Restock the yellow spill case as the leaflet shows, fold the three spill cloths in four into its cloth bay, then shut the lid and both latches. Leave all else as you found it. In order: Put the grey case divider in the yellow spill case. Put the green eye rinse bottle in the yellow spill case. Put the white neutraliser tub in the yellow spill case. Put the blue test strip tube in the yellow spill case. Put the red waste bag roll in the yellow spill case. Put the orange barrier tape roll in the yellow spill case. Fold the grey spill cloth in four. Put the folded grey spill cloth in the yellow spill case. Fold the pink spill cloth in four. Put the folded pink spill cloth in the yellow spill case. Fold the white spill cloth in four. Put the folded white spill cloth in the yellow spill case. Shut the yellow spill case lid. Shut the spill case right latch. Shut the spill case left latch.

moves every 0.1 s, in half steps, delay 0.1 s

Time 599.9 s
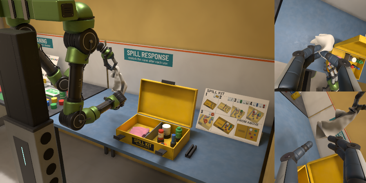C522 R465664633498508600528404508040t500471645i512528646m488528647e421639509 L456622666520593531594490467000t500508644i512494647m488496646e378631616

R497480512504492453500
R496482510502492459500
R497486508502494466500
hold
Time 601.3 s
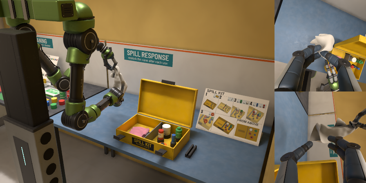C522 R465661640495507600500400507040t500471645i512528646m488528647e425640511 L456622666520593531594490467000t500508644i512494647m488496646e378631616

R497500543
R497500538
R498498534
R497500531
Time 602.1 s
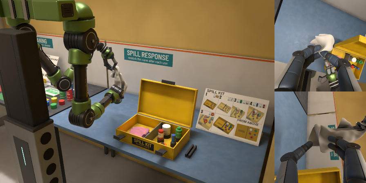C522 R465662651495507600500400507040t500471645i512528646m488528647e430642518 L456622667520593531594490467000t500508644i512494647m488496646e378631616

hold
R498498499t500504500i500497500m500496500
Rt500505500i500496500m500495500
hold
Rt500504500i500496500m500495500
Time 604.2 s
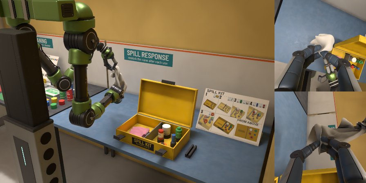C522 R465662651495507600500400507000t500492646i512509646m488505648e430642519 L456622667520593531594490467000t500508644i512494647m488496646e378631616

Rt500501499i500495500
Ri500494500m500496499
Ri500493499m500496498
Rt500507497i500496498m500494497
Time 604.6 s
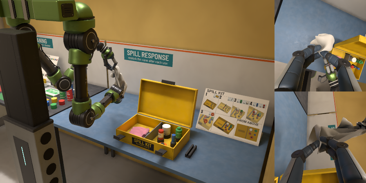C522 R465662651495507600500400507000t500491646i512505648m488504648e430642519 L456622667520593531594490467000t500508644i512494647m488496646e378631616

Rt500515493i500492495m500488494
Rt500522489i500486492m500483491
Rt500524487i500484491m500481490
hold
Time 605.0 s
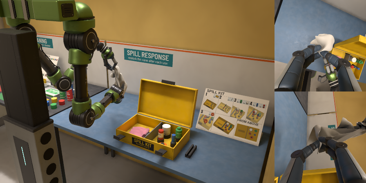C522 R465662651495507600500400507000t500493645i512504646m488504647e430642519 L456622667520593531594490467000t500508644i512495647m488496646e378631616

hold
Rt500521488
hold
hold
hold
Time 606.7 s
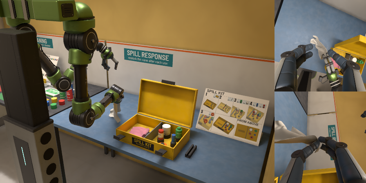C522 R465661651495507600500400507000t500494645i512503646m488504647e430642519 L455622667521592532594491466040t500529645i512472647m488472647e377632616

R498488499498504499500 L467502508508508495500
R497482501497508498500 L444506514513512494500
R496474502496510500500 L423510520520518491500
R495468504493514500500 L401514525524522489500
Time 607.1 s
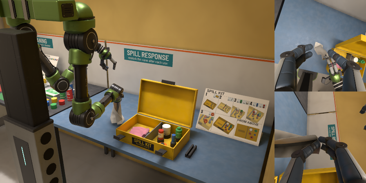C522 R465660651497508600500400508000t500494645i512503646m488504647e431642518 L450623668524590535592490462040t500529645i512472647m488472647e371634614

R497464505493516500500 L389518529527526487500
R497460505491518499500 L386526527530528486500
R498456506490520501500 L390536521531530484500
R497452508490520501500 L401550506531530481500
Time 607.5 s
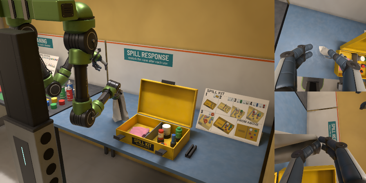C522 R465655652505512599500401512000t500494645i512503646m488504647e432642519 L433626673536582544585490448040t500529645i512472647m488472647e356640606

R495448511492522502500 L413564495532530480500
R494446513490522501500 L422574484530528479500
R494444513489522503500 L428582479530528479500
R494444513489522503500 L431586475530528479500
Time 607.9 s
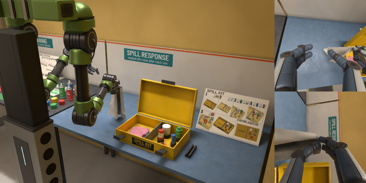C522 R465647654516518597503402517000t500494645i512503646m488504647e434642523 L420635673552570549574491434040t500529645i512472647m488472647e343642589

R493444515489522503500 L435588476531528477500
R493446515489522503500 L443590474530528474500
R493448515491522504500 L457594471530526474500
R493450515491522504500 L475598465528524470500
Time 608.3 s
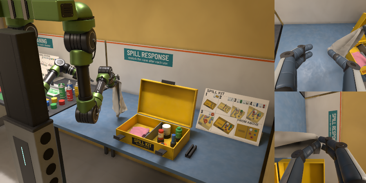C522 R464639656527524593507403523000t500494645i512503646m488504647e436642531 L411649669567555550562494422040t500529645i512472647m488472647e338641574

R493454515492522505500 L491602461527522468500
R493456512493522503500 L502606459526522467500
R493458512493520503500 L509606459526520467500
R493462512493520503500 L511600460525518468500
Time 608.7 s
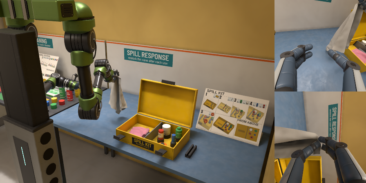C522 R463632659537528588511404526000t500494645i512503646m488504647e436642540 L410665664581535547551497414040t500529645i512472647m488472647e339640568

R493466512493518503500 L511588464521516471500
R495474508494514501500 L509568470517514477500
R497480505497510501500 L507548478512510484500
L504528486
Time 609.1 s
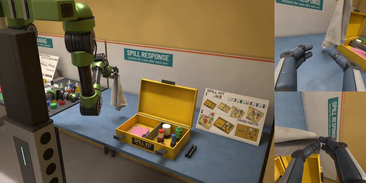C522 R462627661545532584515405528000t500494645i512503646m488503647e436641548 L412678659589517543544499410040t500529645i512472647m488472647e339641571

hold
hold
hold
hold
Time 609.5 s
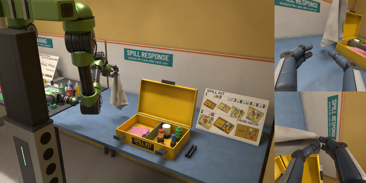C522 R462626661546532583516405528000t500494645i512503646m488503647e436640548 L412680658590514542542500409040t500529645i512472647m488472647e339641572

hold
hold
L500500500
hold
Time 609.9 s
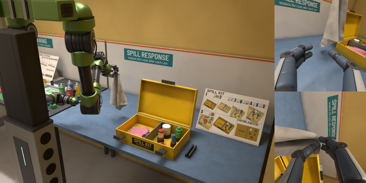C522 R462626661546532583516405528000t500494645i512503646m488503647e436640548 L412680658590514542542500409040t500529645i512472647m488472647e339641572

hold
L501500498
hold
hold
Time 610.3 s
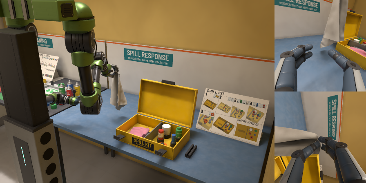C522 R462626661546532583516405528000t500494645i512503646m488503647e436640548 L412680658590514542542500409040t500529645i512472647m488472647e339641572

hold
hold
hold
hold
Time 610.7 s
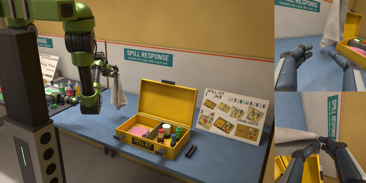C522 R462626661546532583516405528000t500494645i512503646m488503647e436640548 L412680658590514542542500409040t500529645i512472647m488472647e339641572

hold
hold
hold
hold
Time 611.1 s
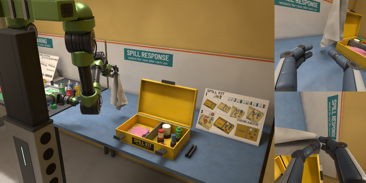C522 R462626661546532583516405528000t500494645i512503646m488503647e436640548 L412680658590514542542500409040t500529645i512472647m488472647e339641572

hold
hold
hold
hold
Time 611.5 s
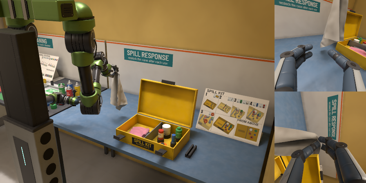C522 R462626661546532583516405528000t500494645i512503646m488503647e436640548 L412680658590514542542500409040t500529645i512472647m488472647e339641572

hold
hold
hold
hold
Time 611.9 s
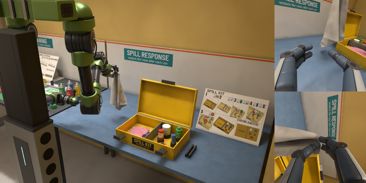C522 R462626661546532583516405528000t500494645i512503646m488503647e436640548 L412680658590514542542500409040t500529645i512472647m488472647e339641572

hold
hold
hold
hold
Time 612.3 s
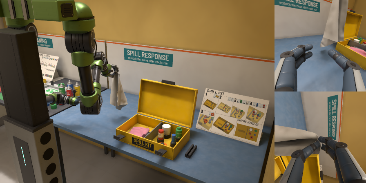C522 R462626661546532583516405528000t500494645i512503646m488503647e436640548 L412680658590514542542500409040t500529645i512472647m488472647e339641572

hold
hold
hold
hold
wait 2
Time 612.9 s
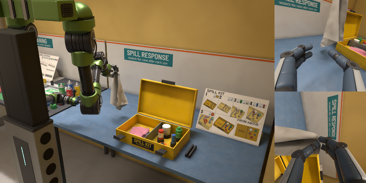C522 R462626661546532583516405528000t500494645i512503646m488503647e436640548 L412680658590514542542500409040t500529645i512472647m488472647e339641572

hold
hold
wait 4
R499498497500496500500 L499498497500502500500
R499498497500492500500 L501498498
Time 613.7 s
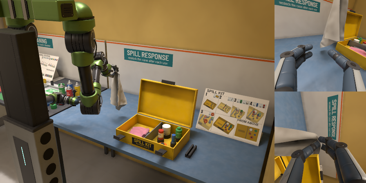C522 R462626661546532583516405528000t500494645i512503646m488503647e436640548 L412680658590514542542500409040t500529645i512472647m488472647e339641572

R499498497502486501500 L503498499500506500500
R500500500503478499500 L504498498500508500500
R500500500506470499500 L506498499501512498500
R502500501506464499500 L506498499501512498500
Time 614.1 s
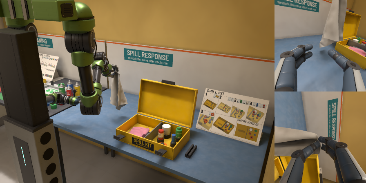C522 R462626661539531586513405528000t500494645i512503646m488503647e437641546 L413680658591514539539500408040t500529645i512472647m488472647e340641574

R502500501506460499500 L507498500501514498500
R502500501506458499500 L507498500500514500500
R500500500506458499500 L507498500500516500500
R500500500506458499500 L507498500500516500500
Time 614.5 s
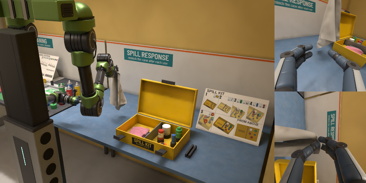C522 R462627662520529594507404528000t500494645i512503646m488504647e438641544 L414680658594513532533500405040t500529645i512472647m488472647e341642578

R499500502506458499500i500486493 L506498499501516498500
R501500503508458498500 L507498500501516498500
R500500504507458500500 L507498500501516498500
R501502503507460500500 L508498498501516498500
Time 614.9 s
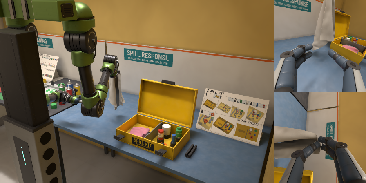C522 R462627663499525597500403525000t500494645i512503645m488504647e440641544 L415680658596512524524500403040t500529645i512472647m488472647e341642583

R501500503509460501500 L510498499501516498500
R501500503508460503500 L510500499499514497500
R501500506510458504500 L510498499499514497500
R501500506510458504500 L511498497499516497500
